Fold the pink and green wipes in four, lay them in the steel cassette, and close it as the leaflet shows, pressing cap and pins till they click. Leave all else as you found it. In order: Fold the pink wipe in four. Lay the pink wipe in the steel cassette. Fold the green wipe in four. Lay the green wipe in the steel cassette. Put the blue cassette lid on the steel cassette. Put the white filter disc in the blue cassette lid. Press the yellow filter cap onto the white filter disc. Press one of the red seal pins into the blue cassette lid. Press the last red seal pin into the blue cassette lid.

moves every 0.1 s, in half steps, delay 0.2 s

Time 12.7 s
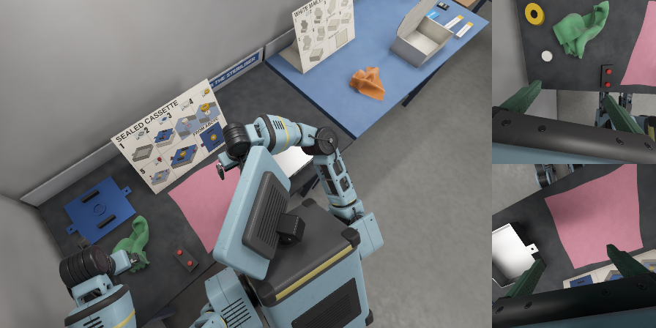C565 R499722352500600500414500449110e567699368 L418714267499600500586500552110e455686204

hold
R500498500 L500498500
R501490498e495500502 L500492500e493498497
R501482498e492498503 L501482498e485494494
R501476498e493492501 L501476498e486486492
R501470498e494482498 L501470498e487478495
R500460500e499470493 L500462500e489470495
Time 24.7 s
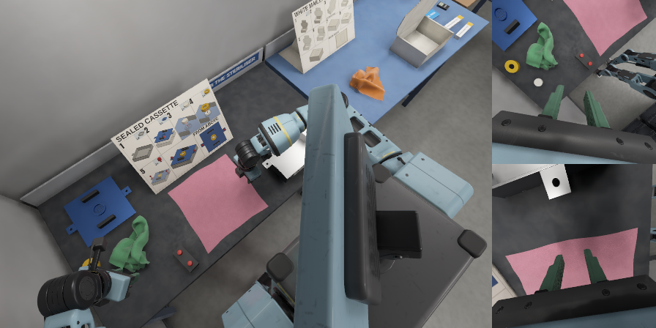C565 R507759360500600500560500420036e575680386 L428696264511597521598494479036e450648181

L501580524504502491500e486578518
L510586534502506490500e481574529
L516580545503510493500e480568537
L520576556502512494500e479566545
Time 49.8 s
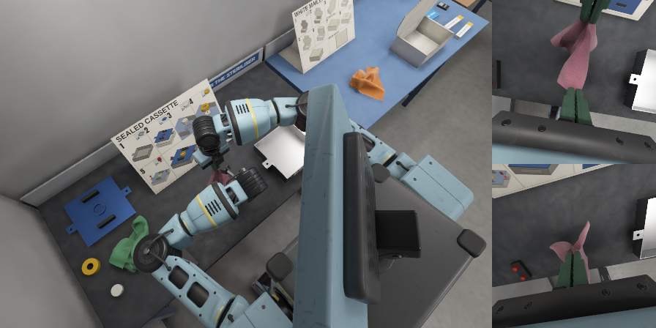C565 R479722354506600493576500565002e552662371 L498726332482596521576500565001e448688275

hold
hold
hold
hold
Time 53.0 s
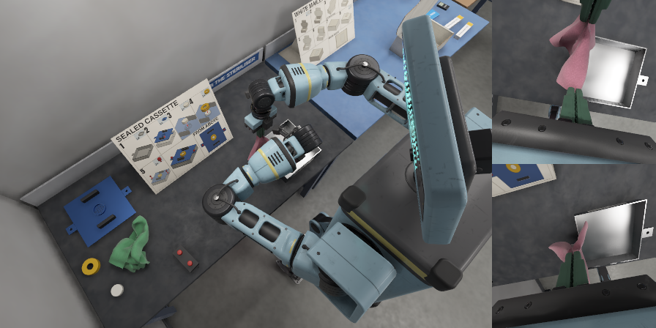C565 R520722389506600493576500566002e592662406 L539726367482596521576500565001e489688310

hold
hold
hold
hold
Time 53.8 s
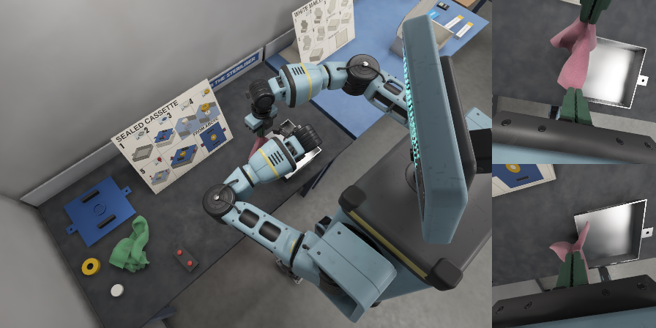C565 R520722389506600493576500566002e592662406 L539726367482596521576500565001e489688310

hold
R491526501 L492526499e490490492
R488554504 L487554501e489496485
R496576514 L495572511e502520494
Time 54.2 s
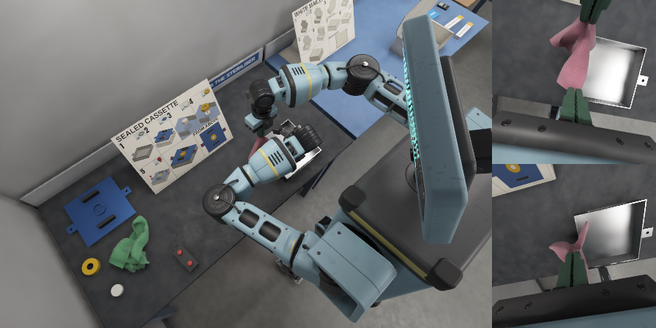C565 R520722389506600494576500566002e592662406 L539727367482596521576500565001e489688310

R512578529 L513578527e521536511
R538572544 L539572542502500501500e538538533
R556558553 L557560552e551532549
R562554554 L563554552
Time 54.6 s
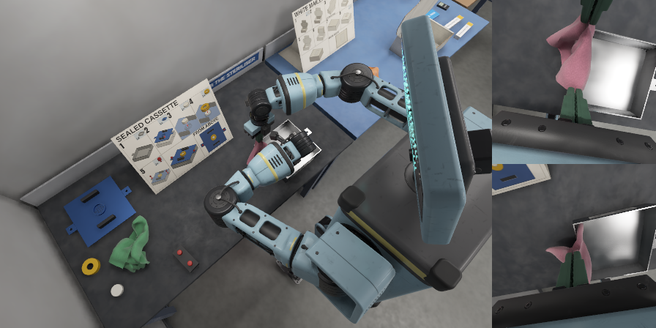C565 R521739393506600493576500566002e592670406 L539742371482596520576500565001e490691309

R559554550 L562554549
R554556546 L558554548
R551556545 L554556546
R546554541 L550552540
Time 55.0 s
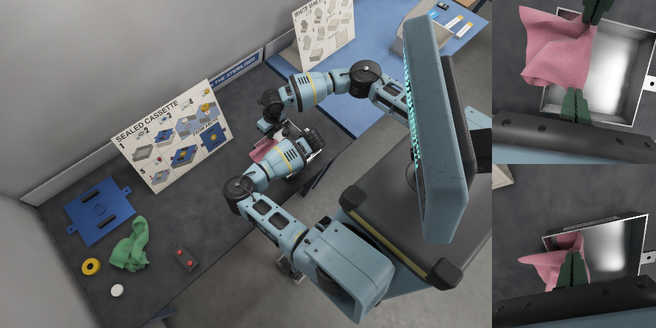C565 R533750404505600493576500565002e603675415 L552754382482596521576500565001e502698320

R541546537e532514517 L545542538
R538540533 L542534535
R535534530 L537528531
R532532526 L534524527
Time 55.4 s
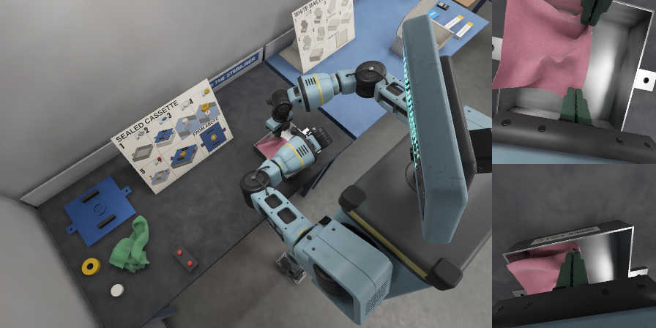C565 R543761412506600493576500565002e611680419 L562764390482596520576500566001e514704327

R527528524 L529520523
R517516516 L518512514
hold
hold
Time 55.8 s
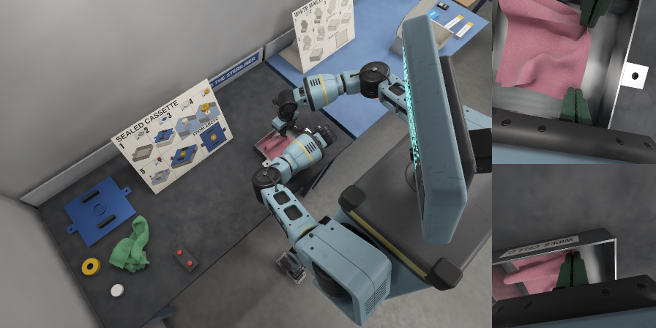C565 R549768418506600493576500565002e617683421 L569769396482596521576500566001e524706331

hold
L500500500
hold
R500500500500500500520 L500500500500500500524
hold
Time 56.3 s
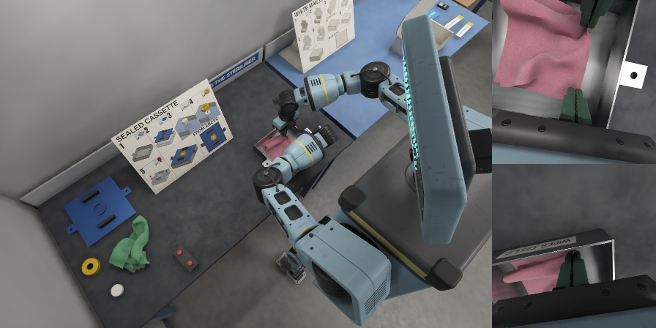C565 R550768418506600494576500565002e618684422 L569770396482596521576500565001e525706331

hold
hold
R506496507 L508492508
R518486518 L520480519
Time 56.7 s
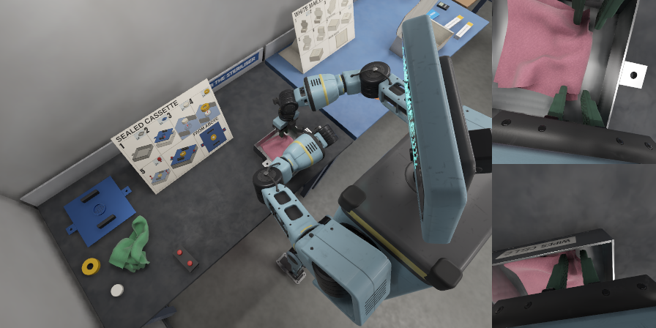C565 R550768418506600494576500565022e618684422 L569770396482596521576500565025e525706331

R524464521 L524458521
R514440512 L514430512
R513420505e524450516 L492410494500506504500
R522414505500500500500e535444519 L469404476499514513500
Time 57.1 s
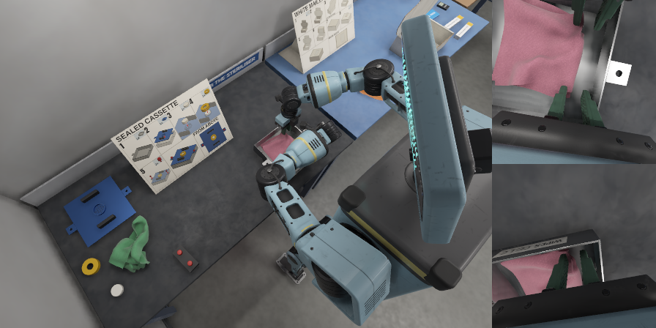C565 R553764421506600494576500565022e622681424 L572765399482596521576500565025e528705334

R546422508502500501500 L446422458499522519500
R577442512503500503500 L422456442498530525500
R601456518503500503500 L403484430497534527500e407470453
R607468518503500503500 L396496422497534527500e405468441
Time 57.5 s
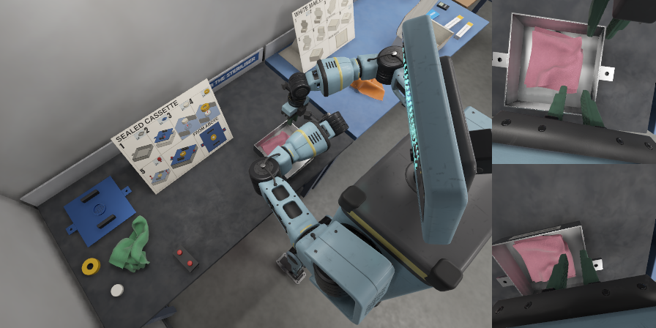C565 R558747422505600495576500566022e630671428 L567746394477594523581506558025e519696334

R605472518503500503500 L394500422497532527500e409468432
R603474519503500503500 L394500422497532527500e414468425
R589480515504500502500 L396500422497532527500e420466417
R567486510 L396500422496532526500e425464409
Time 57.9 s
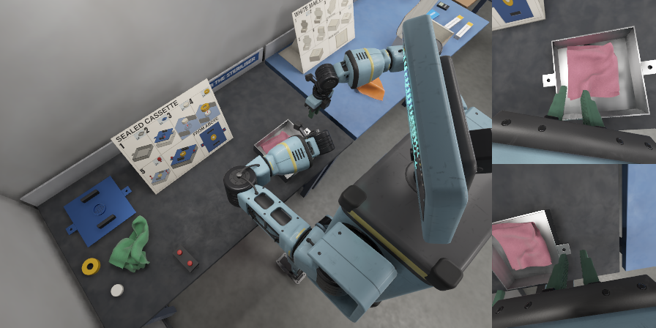C565 R583738426501600498575501566022e661665431 L543744377464588531591525534025e495687318

R538490507500500500500 L398498423497532527500e432460398
R516498504 L398500423497532527500e438460388
L398498423497532527500e447460376
L399498424498532525500e457462363
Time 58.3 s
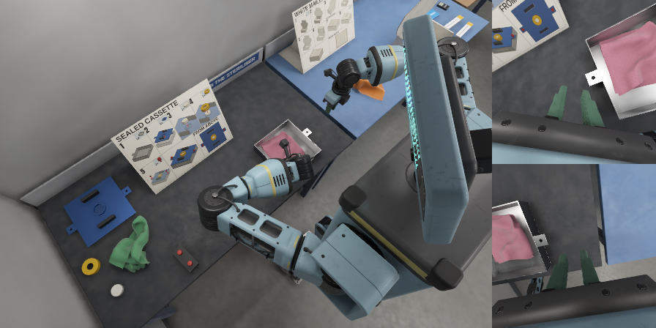C565 R595736429500600500576500565022e670664429 L523743363457581539590542514025e483681302

L401498425498532525500e469464351
L401498425498532525500e486468341
R500498500 L401498425498534525500e505472331
L403498425498534525500e526478327
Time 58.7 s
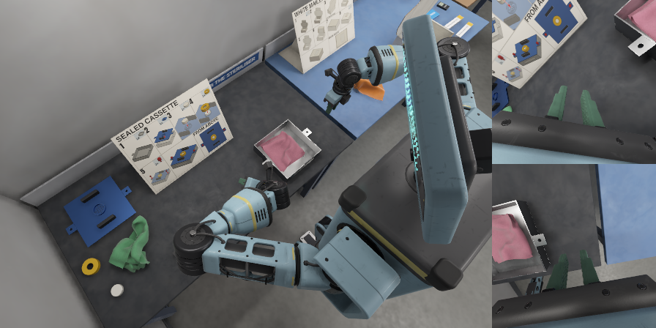C565 R596736429500600499576500565022e671664429 L499743344452572551579560489025e473671264

L404498423500532526500e549496323
L405498426500532526500e569510334
L404502423498532525500
L399496424499532528500
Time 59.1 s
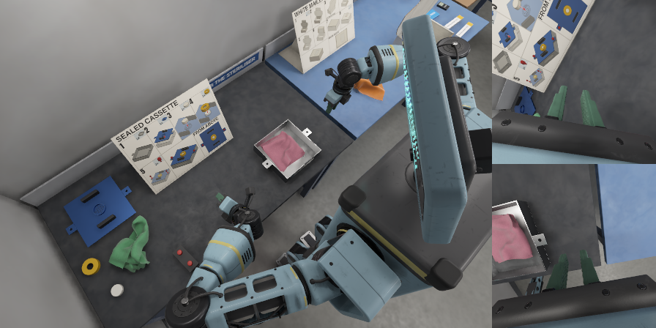C565 R596736429500600499576500565022e671664429 L478742328453563562561574472025e482670228

L405498426500532526500
L412498431501532524500
R500500500 L423496440500528522500
L440498451498520516500
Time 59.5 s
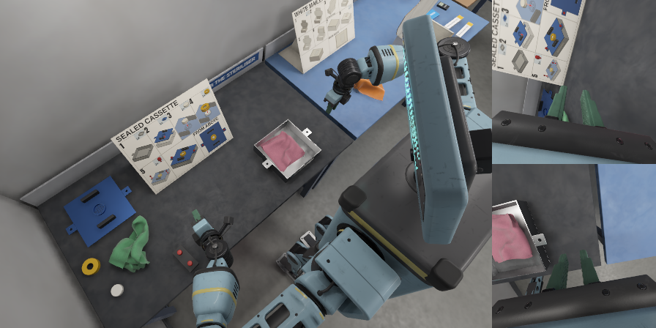C565 R596736429500600499576500565022e671664429 L459742314457555571540583461025e493669212

L461500469498514510500
L482500486
hold
L500500500
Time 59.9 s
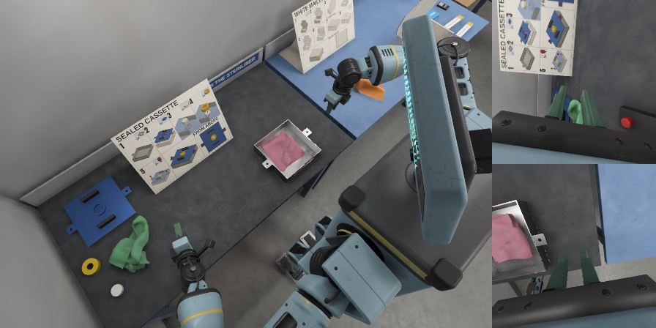C565 R596736429500600499576500565022e671664429 L446741303462550578522586455025e500672205

hold
B500501500
B500504500
B500509500
L498502499 B500515500
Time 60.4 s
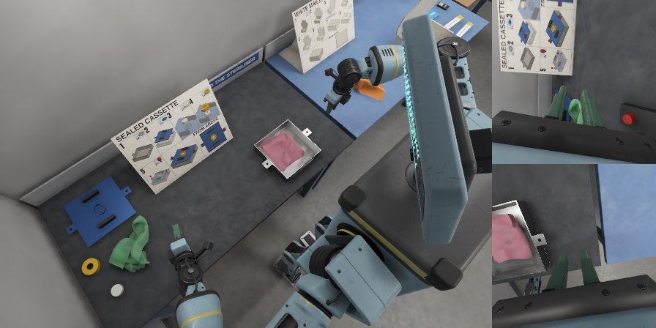C565 R596736429500600499576500565022e670664429 L445741303462550578522586455025e500673204

B500520500
B500524500
B500528500
B500531500
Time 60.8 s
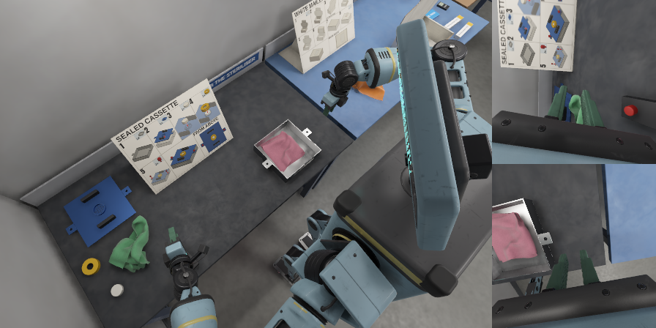C565 R591736425500600499576501565022e666664425 L441741299462550578522586455025e496673201

B500534499
B500535499
B500536500
B500537500
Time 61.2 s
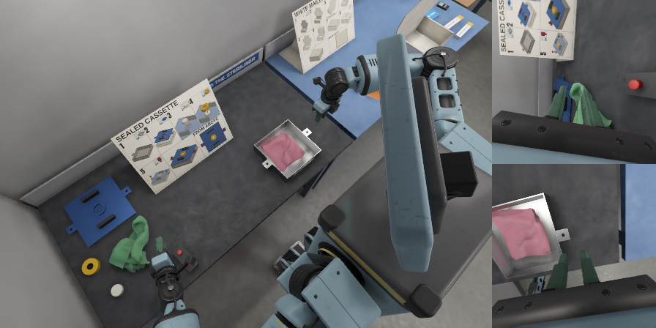C565 R580736415500600499576500565022e654664414 L430741290463550578522586455025e483673190

B500537500
B500535500
B500533500
B500530500
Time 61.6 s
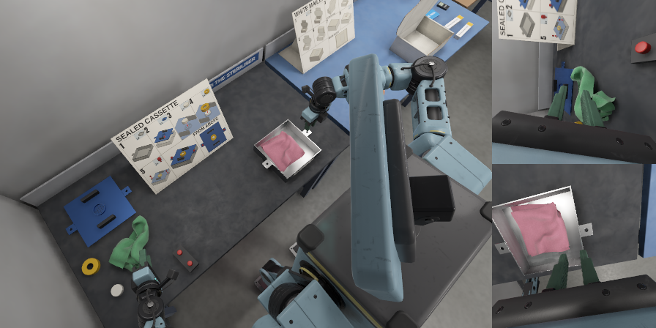C565 R569736406500600499576500565022e645664407 L419741281463550578522586455025e474673182

B500527500
B500523500
B500518499
B500513500
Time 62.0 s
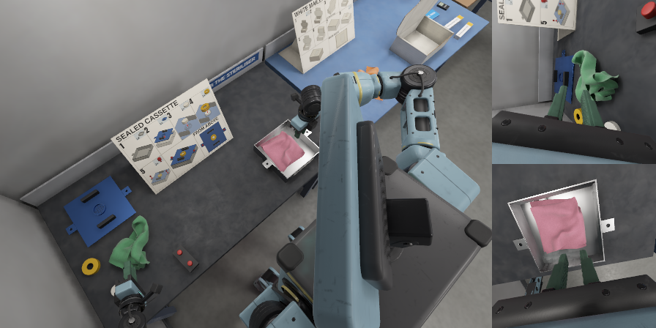C565 R559736397500600499576500565022e634664398 L409742272463550578522586455025e464673174

B500508500
hold
hold
hold
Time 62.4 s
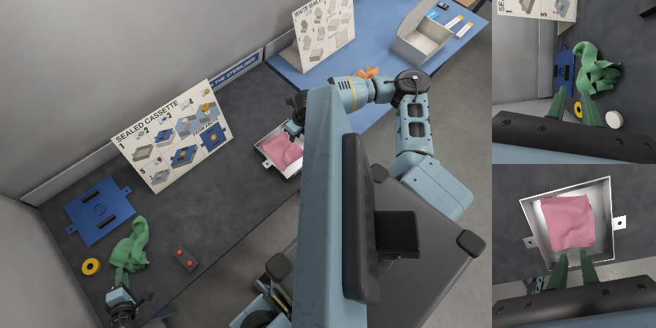C565 R555736393500600500576500565022e630664394 L404742268463550578522586455025e459673170

hold
hold
hold
hold
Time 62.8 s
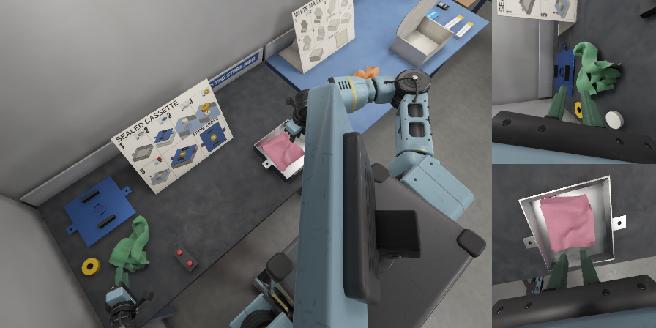C565 R555736394500600499576500565022e630664394 L404741268463550578522586455025e459673170

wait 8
Le500500500
Le494492504
Le500500500
Le491482507
Le487476510
L502500501e484470513
Le481464516
Le477460519
Le474454522
Le470450525
Le468446526
Le466442529
Le464438530
L502502501e462434534
L502502501501500498500e459430535
Re500502500 Le456428538
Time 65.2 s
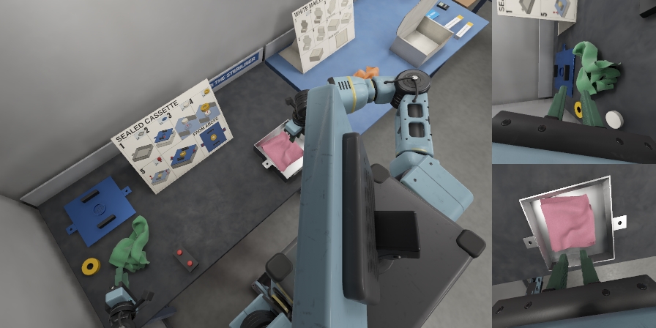C565 R555736393500600499576500565022e630664394 L404741268463550578522586455025e459673170

hold
Le463454537
hold
L517514516e473478530
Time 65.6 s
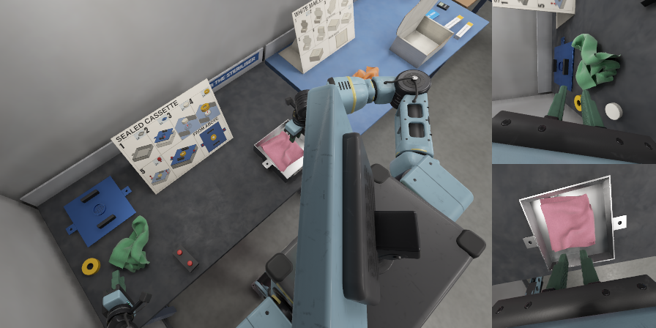C565 R555736393500600499576500565022e630664394 L402741265459552575521585452025e457667171

L508530506e479498524
L498540495e483514519
L486546486e487524516
L485548483502500501500e486526518
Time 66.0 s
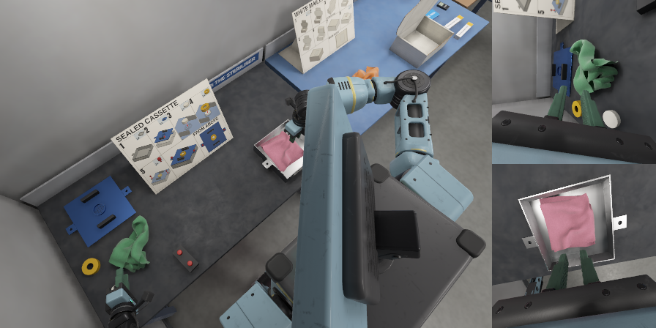C565 R555736393500600499576500565022e630664394 L403745267463551578522586454025e452664176

L488542486
L492524492
L495506496
L499504497
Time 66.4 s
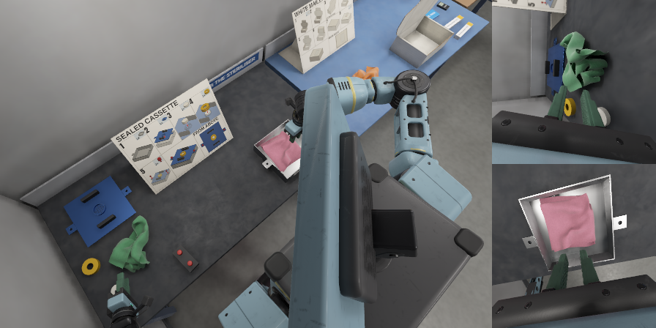C565 R555736393500600499576500565022e630665394 L400754264463550578521587455025e449668179

hold
hold
L491514505505494489500
L485530511510488476500
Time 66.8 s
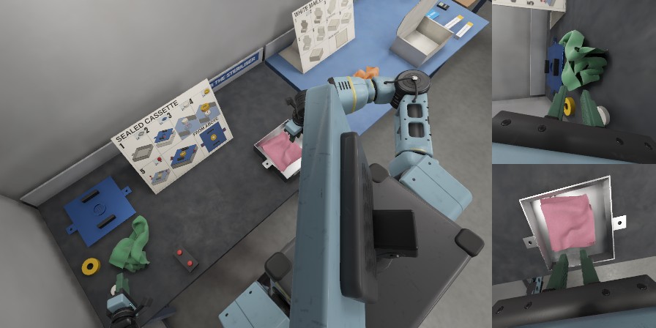C565 R555736393500600499576500565022e630664394 L400754264463550578521587455025e449669180

L481538516513484469500
L478536517513484469500
L481524520509490478500
L484514524505496489500
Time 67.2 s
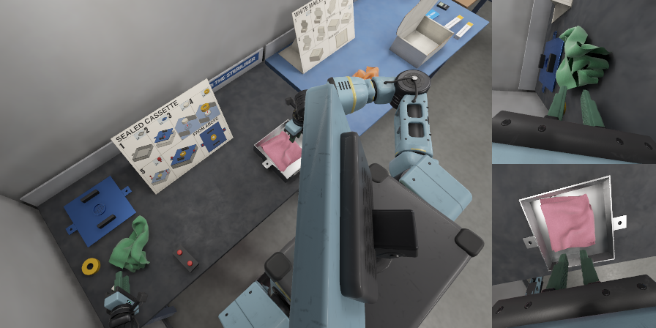C565 R555736393500600499576500565022e630664394 L397760267464550579540584464025e447674183

L487504527
L486500529
L486496529
L488494523
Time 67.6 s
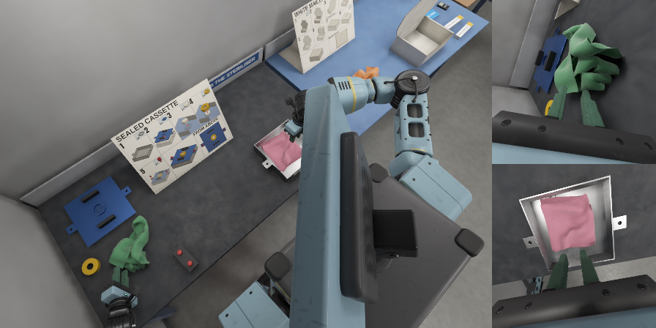C565 R555736393500600499576500565022e630664394 L393763273466550580547582468025e445680188

L494494515
hold
hold
hold
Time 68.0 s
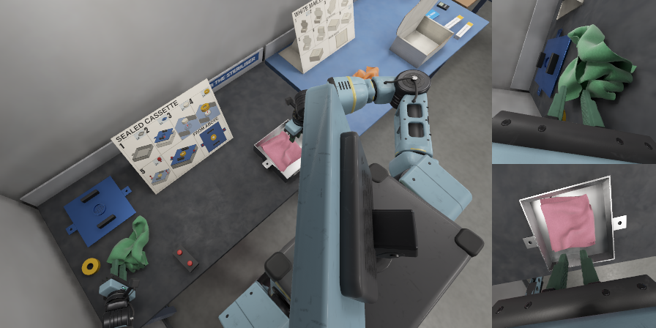C565 R555736393500600499576500565022e630664394 L391762276466550579547582468025e444681190

hold
hold
hold
hold
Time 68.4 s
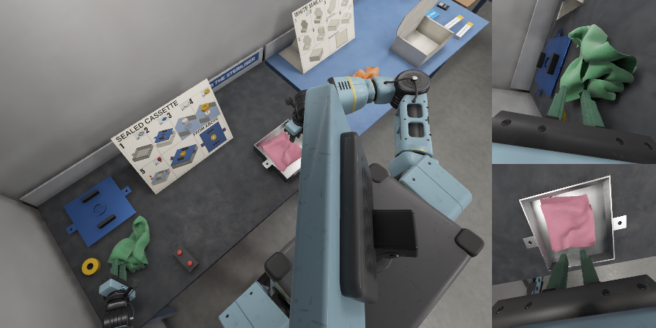C565 R555736393500600499576500565022e630664394 L391762276466550579547582468025e444680189

L507500488504498506500
L514502476510498513500
L516502467511496515500
L511500472511496515500
L507500483507498509500
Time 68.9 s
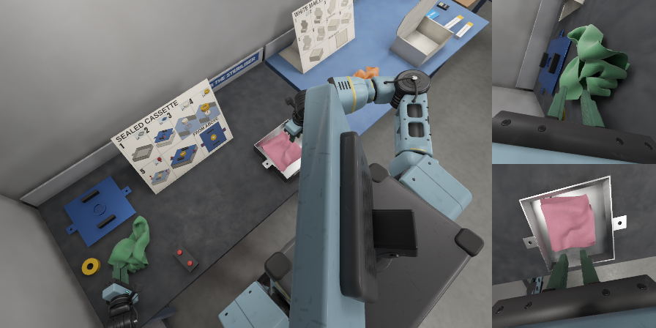C565 R555736393500600499576500565022e630664394 L393762273462545581543586472025e445681188

hold
hold
L500500500
hold
L500502500499500502516
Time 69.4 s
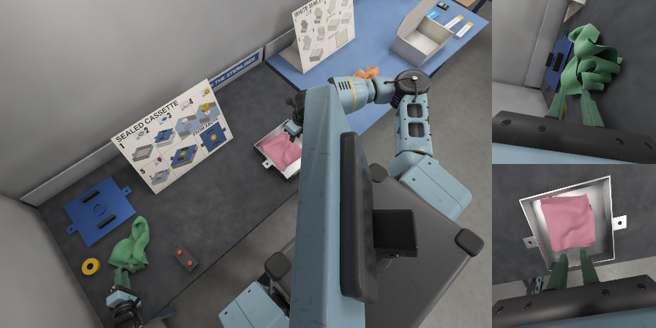C565 R555736393500600499576500565022e630664394 L395762270459539582538589477025e446681186

L497506503492500508500
L493508506486502512500
L493510506486502514500
L493510506485502515500
L493510506486502514500
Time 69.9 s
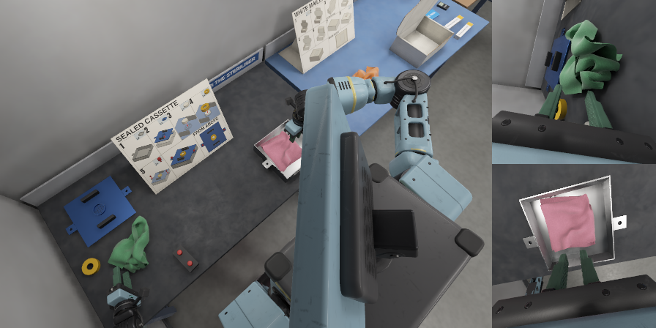C565 R555736393500600499576500565022e630664394 L394763270457542580533590471041e446682187

L495508507487502510500
L497506503493500506500
hold
hold
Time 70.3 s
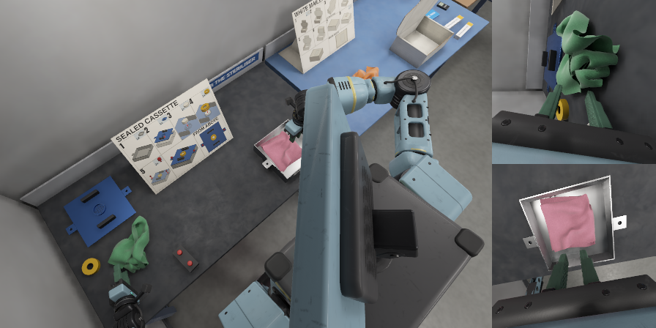C565 R555736393500600499576500565022e630664394 L393765271454545577525589462041e446682188

hold
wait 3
L499500497
hold
hold
